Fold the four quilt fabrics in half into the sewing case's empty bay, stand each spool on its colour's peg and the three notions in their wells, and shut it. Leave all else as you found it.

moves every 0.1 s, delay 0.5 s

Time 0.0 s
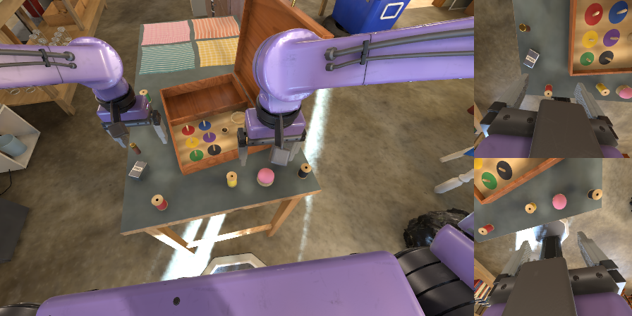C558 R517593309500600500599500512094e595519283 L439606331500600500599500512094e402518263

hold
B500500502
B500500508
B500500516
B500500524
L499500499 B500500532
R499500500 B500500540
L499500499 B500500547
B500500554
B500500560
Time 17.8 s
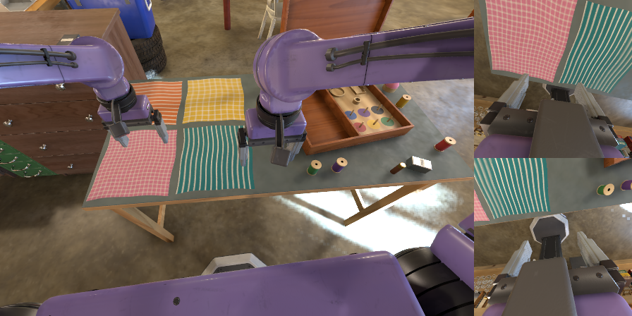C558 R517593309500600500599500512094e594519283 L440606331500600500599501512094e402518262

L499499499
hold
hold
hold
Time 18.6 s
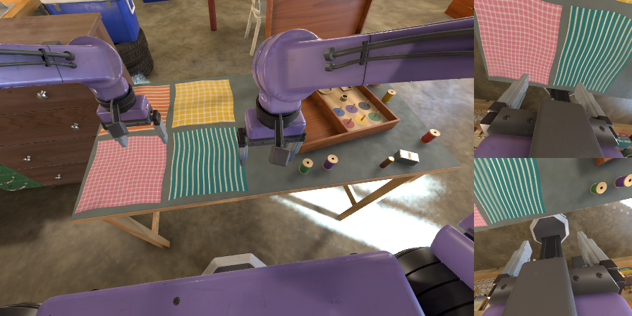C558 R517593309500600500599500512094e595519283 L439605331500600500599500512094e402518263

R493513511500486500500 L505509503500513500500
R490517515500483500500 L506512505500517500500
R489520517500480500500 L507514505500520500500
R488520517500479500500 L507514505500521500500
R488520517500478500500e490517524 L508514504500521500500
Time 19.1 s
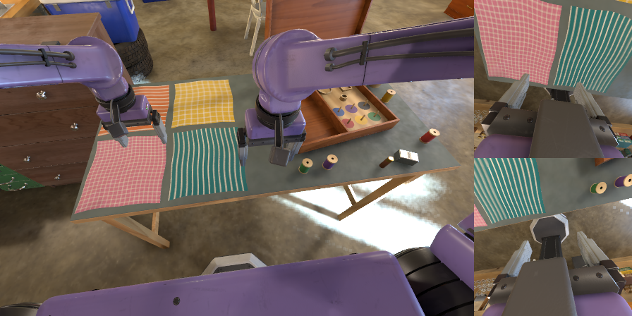C558 R517593309500600500599500513094e594519283 L439606331500600500599500511077e402518263

R488520517500478500500e491519524 L507514504500521500500
R489520517500478500500 L508514504500521500500
R489520517501479500500 L507515505500521500500
R488520517501479501500 L508514505500521499500e496514512
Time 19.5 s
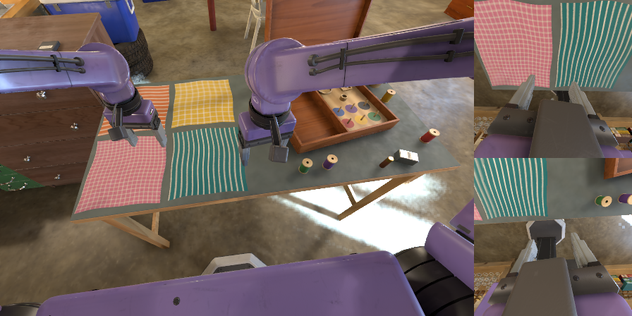C558 R514598313500600500596500529070e591522289 L441609332499600500600501494070e402521266

R488520517501479501500 L507514504500521499500e495515512
R488520517500478500500 L507514504501521500500e496515511
R488520517500478500500 L507514505501521500500
R489520518500478500500 L508514505501521500500
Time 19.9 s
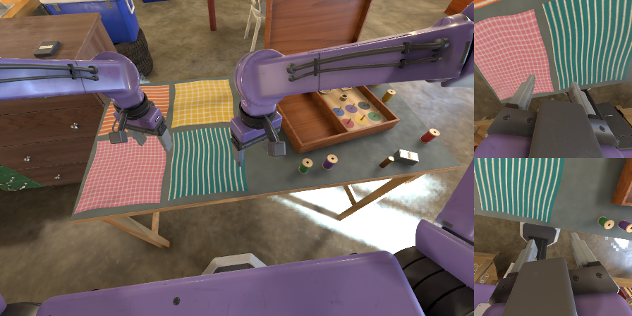C558 R510604319500600499585500552070e588527297 L444614333499600500596501470070e401524270

R489521518500479500500 L508514505500521500500
R489520517500479500500 L508514504500521500500
R488520517500479500500e489522515 L508514505500521500500
R488520517501478501500 L507514505500521500500
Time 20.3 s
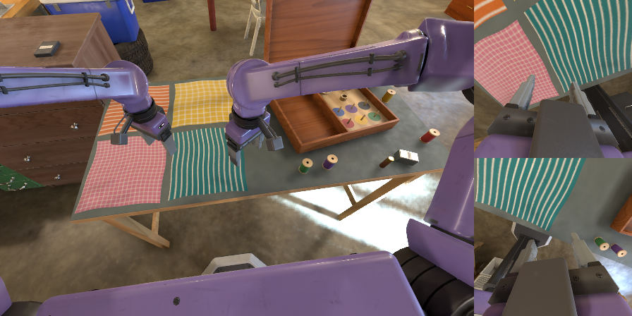C558 R506611325500600500570500571070e584533303 L446618335500600500586500449070e400529274

R488520517501478501500 L507515505500521500500
R489521517501478501500 L507515504500521500500e499515510
R489520517500479500500 L508514504500520500500
R489520517500479500500 L508514504500520499500
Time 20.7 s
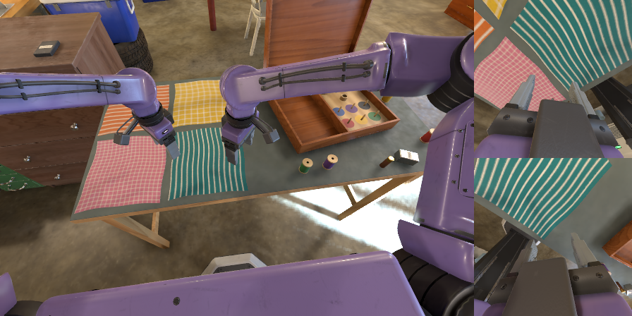C558 R503617330500600499551500586070e580539308 L449623337500600500571500430070e400532278

R488520517500479500500 L508514505500521499500
R488520517500478500500e486525509 L508514505500521499500
R488520517501479500500 L507514504501521500500
R491517515501482500500 L506512504501517500500
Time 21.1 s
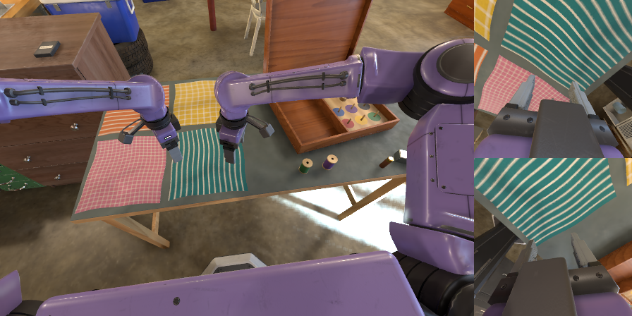C558 R499624336500600500528500596070e576547312 L451628338500600500553500415070e401537282

R493513511501487500500 L505509502501513500500
R496507506500492501500 L503505501500508500500
hold
hold
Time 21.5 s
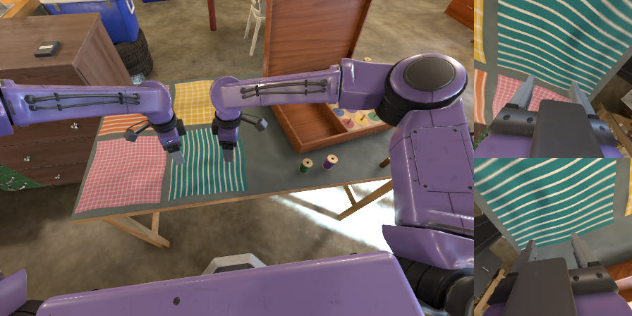C558 R495631342500600499505501600070e572554315 L454632340500600499531499405070e401541285

L500500500
R500500500
hold
R500504500 L500504500
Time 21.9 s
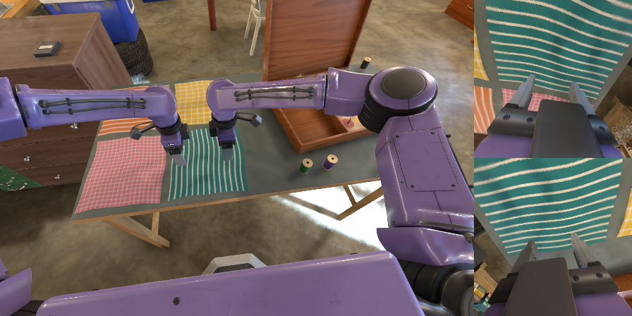C558 R493635346500600500487500599070e568559317 L455636341500600500515500401070e402544287

R500511500 L500511500
R500519500501500499500 L500519500e500511505
R500523501 L500523500
R499520500 L500520500
R499513500 L500513500
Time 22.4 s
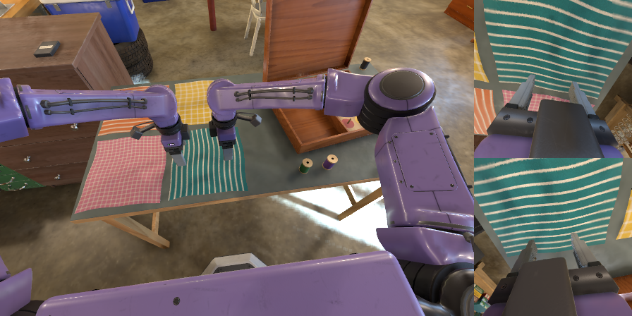C558 R492636346500600500486500599070e568560317 L455636341500600500514500401070e402544287

hold
hold
hold
hold
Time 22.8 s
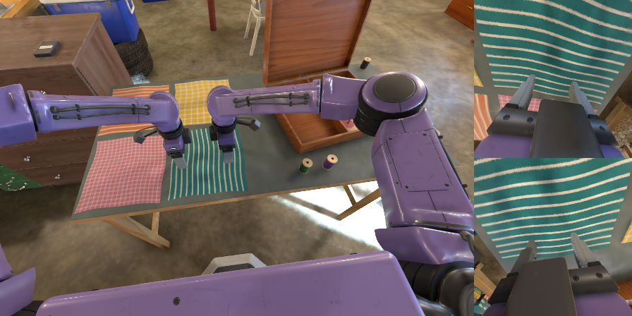C558 R492641346500600500486500599070e567561317 L455641341500600500514500401070e402547288

R500501500 L499501500
R500502500
R501504500 L500502499
R500504500
R500504500
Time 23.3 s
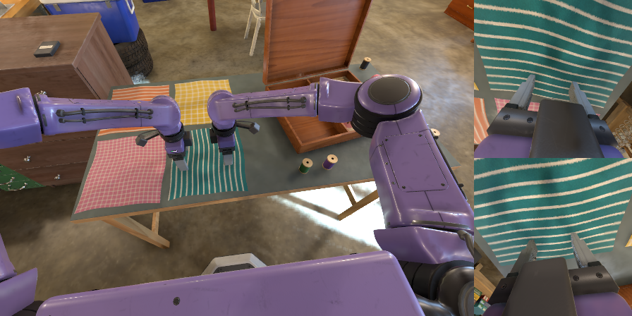C558 R492644346501600501486499599070e567563317 L455644341500600500514500401070e403548289

R500504500 L500501500
R500504500 L500502500
R500504500
hold
L500501501
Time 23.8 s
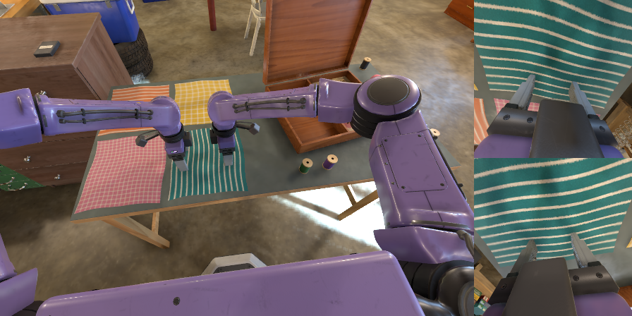C558 R492645346500600501486499599070e567563317 L455644341500600500514500401070e403549289

hold
hold
L500501500
hold
